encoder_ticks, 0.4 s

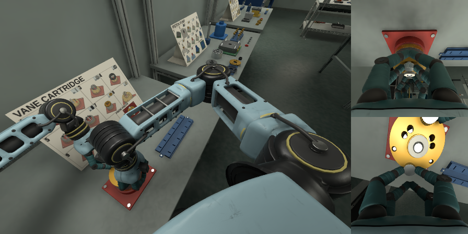R joints 82 26 -90 127 -98 92 -32, 301 -27 114, 0 0 -100, 68 -74 0, 17, tips 18 -16 130, 19 17 130, -19 6 130, -19 -4 131. L joints 79 23 -87 83 -72 91 -8, 414 28 105, -43 -18 -88, 38 -92 0, 0, tips 19 4 129, 19 -6 129, -19 -18 131, -19 16 130. Torso joints 678. Base. Camera 118 -45 574, 53 -38 -76, -58 -81 0
2985,2343,1024,3490,936,3090,1685,17,18,-16,130,19,17,130,-19,6,130,-19,-4,131,2952,2307,1056,2988,1230,3087,1958,0,19,4,129,19,-6,129,-19,-18,131,-19,16,130,678,0,0,2048

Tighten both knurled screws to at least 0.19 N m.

2985,2342,1024,3489,936,3091,1686,2,19,7,119,20,-19,107,-19,-27,105,-19,30,104,2951,2308,1056,2989,1230,3086,1961,32,19,25,131,19,-24,130,-19,-26,132,-19,27,132,678,0,0,2048
